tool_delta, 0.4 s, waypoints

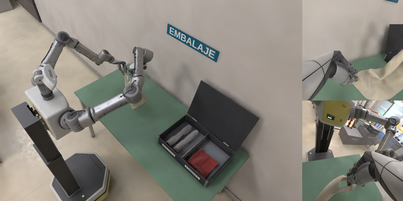R -98 1159 1271, 9 100 -1, -98 9 15, 0, tips 17 41 135, 26 53 136, 6 53 136, -11 51 132. L -204 1292 1474, 33 81 -48, -81 -1 -58, 0, tips 17 -43 135, 27 -53 135, 8 -53 136, -11 -52 131. Base. Camera 1603, 2 75 67, 100 -2 0

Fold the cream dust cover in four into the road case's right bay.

R507489523500500505500t504532485i495483492m500489495 L507496464502474498500t504469486i493517492m498510495r500499500 B500500500
